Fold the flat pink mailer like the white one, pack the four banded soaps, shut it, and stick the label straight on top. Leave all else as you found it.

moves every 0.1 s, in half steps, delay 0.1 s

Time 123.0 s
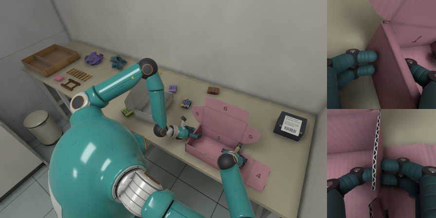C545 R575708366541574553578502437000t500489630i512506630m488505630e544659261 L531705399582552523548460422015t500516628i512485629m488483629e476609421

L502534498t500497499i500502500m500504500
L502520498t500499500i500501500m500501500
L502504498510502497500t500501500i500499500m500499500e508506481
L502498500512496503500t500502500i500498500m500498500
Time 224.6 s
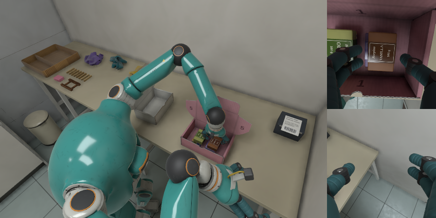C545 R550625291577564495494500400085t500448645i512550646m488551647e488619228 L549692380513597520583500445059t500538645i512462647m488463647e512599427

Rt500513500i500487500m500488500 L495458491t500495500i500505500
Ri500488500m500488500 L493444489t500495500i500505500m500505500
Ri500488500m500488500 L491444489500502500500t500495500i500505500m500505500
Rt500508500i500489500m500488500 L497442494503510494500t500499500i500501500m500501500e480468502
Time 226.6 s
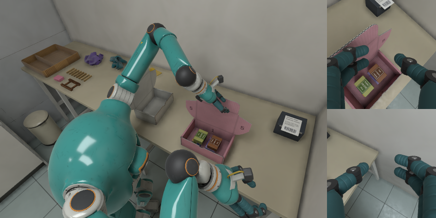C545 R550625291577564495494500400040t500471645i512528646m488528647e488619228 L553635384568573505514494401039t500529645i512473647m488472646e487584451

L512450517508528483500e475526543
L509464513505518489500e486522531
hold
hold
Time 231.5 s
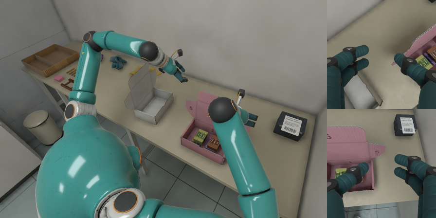C545 R564630361547573550581487443040t500471645i512528646m488528647e545622267 L515626426555577533527521406039t500529645i512473647m488472646e418584444

R524516515484466498500 L542500467511528523500
R525518513482468500500 L542504467511526525500
R524514515482468500500 L544502467509526525500
R524514515482466498500 L544502467509526523500
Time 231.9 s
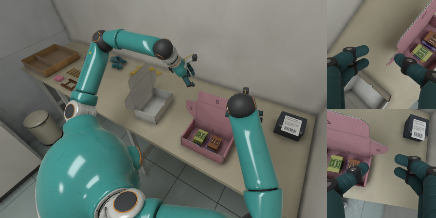C545 R569633364535579550592481467040t500471645i512528646m488528647e546623270 L524627418546584529503532405039t500529645i512473647m488472646e432581437

R524516515482466498500 L542502467509526523500
R524514515484466498500 L542500465509526525500
R524514517484466498500 L542500465509526525500
R524516515482466498500 L544504467511526525500
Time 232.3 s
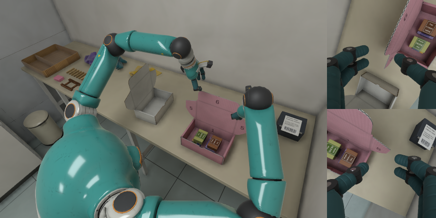C545 R574637367522585547597478494040t500471645i512528646m488528647e547624277 L533627410535590527478536410039t500529645i512473647m488472646e446582427

R524516515482468500500 L544506469511526523500
R524514517482468500500 L544510471509526523500
R522514517482466498500 L536528484506518517500
R522514517482466498500 L526544499505510509500
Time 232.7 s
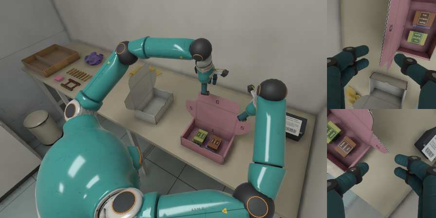C545 R580640371511591540595479522040t500471645i512528646m488528647e547623288 L543628403523593529454537419039t500529645i512473647m488472646e460586414

R524516517482466498500 L513532508504506504500
R524516517482466498500 L506512505
R524518517482466498500
R522524517484468498500
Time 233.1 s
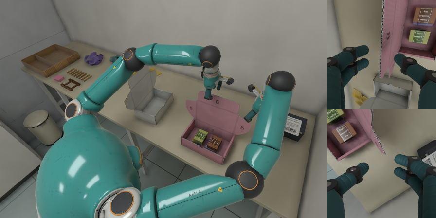C545 R584643373503595530588483545040t500471645i512528646m488528647e545620302 L546635403520593530448536423039t500529645i512473647m488472646e464591411

R514540518488478499500
R508552515492486499500
R505538509
hold
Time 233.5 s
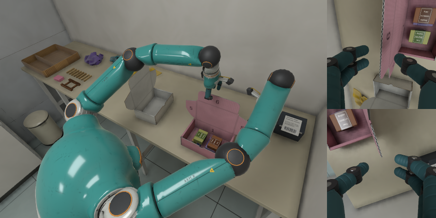C545 R588652377498598520576488564040t500471645i512528646m488528647e541619314 L546635403520593530448536423039t500529645i512473647m488472646e464591411

hold
hold
L499510494502500498500t500497500i500504500m500504500
L497522490t500496500i500505500
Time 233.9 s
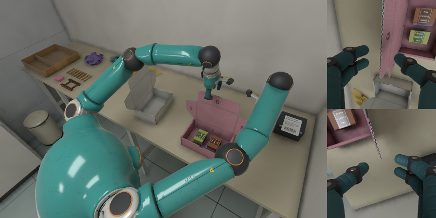C545 R588653377498598520576488564040t500471645i512528646m488528647e541620314 L546635403521593530448536423039t500529645i512473647m488472646e464591411

L500530498502498498500t500496500i500505500m500504500
L505534509t500496500i500505500m500504500
L509536513t500496500i500505500m500504500e501510506
L509534513t500496500i500505500m500504500
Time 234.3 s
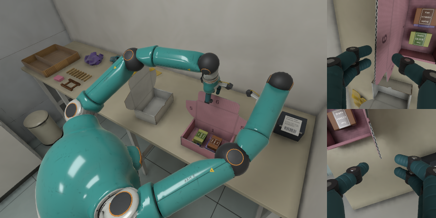C545 R588653377498598520576488564040t500471645i512528646m488528647e541620314 L546641403522592531449538423030t500524645i512478646m488477646e464592413

L505520507t500496500i500505500m500504500
Lt500496500i500505500m500504500
Lt500496500i500505500m500504500
Lt500496500i500505500m500504500
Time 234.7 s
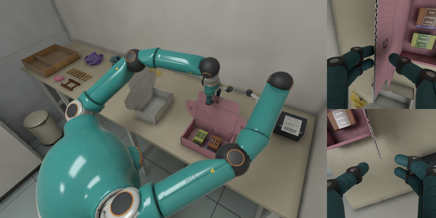C545 R588653377499598520576488564040t500471645i512528646m488528647e541621314 L548645404522592531449538423020t500520645i512484647m488481646e465593413

Lt500496500i500505500m500504500
Lt500496500i500505500m500504500
Lt500496500i500505500m500504500
L498500498502500498500t500496500i500505500m500504500
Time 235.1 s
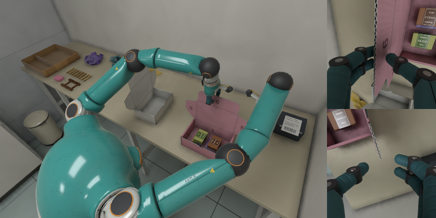C545 R588653377498598520576488564040t500471645i512528646m488528647e541621314 L548645404522593531449538423010t500515645i512489647m488486646e465593413

L493504489515498496500t500496501i500505500m500504501
L490506481527496491500t500496501i500504500m500504501
L489506475533496490500t500501500i500501499m500505500
L487510476536494488500t500499499i500503498m500502499
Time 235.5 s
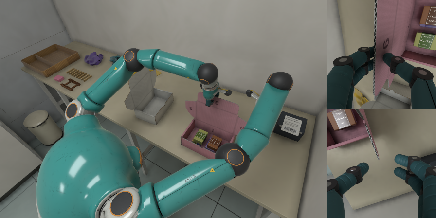C545 R588653378498598520576488564040t500471645i512528646m488528647e541621314 L547646403524589538451545425003t500511646i512492647m488490647e465591411

L488514479536494488500t500491496i500510496m500507497
L490516481534494488500t500482491i500516493m500513493
L492520481534492488500t500478488i500521490m500519490
L494524483534492488500t500480489
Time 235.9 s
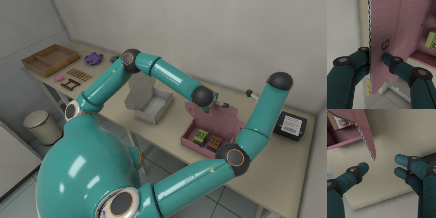C545 R588653377498598520576488564040t500471645i512528646m488528647e541621314 L544648398530571563461570440000t500508644i512492647m488491647e466588402

L494528485532492487500t500482491i500521489m500520490
L495534487532492487500t500484492i500522489m500522489
L499538492532492487500
L502542496532492485500t500484491i500522489m500521490
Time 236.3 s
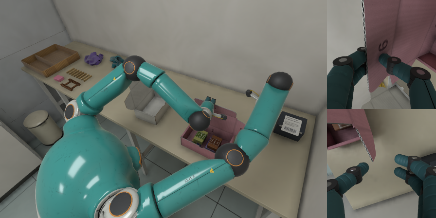C545 R588653377499598520576488564040t500471645i512528646m488528647e541621314 L542650396533552579471585455000t500504643i512492647m488489647e470590391

L504544498530492485500
L504546498530490485500
L506542501530490485500
L506538503528492485500
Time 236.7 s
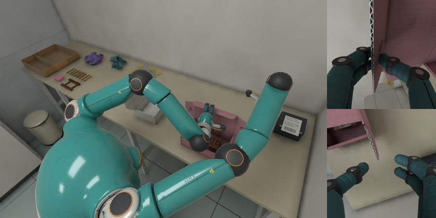C545 R588653377498598520576488564040t500471645i512528646m488528647e541621314 L541656395532524592487597479000t500503642i512490648m488488647e475599379

L508536505528492485500t500484490i500523489m500519491
L508534505526490485500
L506526503515494492500
L504516500504498498500
